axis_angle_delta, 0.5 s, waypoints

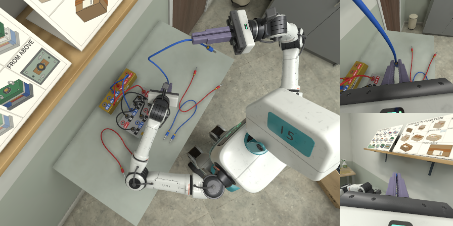R 469 -13 580, 54 84 0, 84 -54 0, 4. L 517 67 229, 43 -57 -70, -78 -62 3, 13. Base. Camera 255 284 1085, 17 -15 -97, -66 -75 0

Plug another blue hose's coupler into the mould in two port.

right position: 3.1 -2.0 -9.8; rotation: 0.00 -0.01 1.00 21.6; gripper: 0.0
left position: 3.7 6.6 -3.7; rotation: 0.10 0.03 0.99 25.5; gripper: 0.0
base: 0.0 0.0 0.0
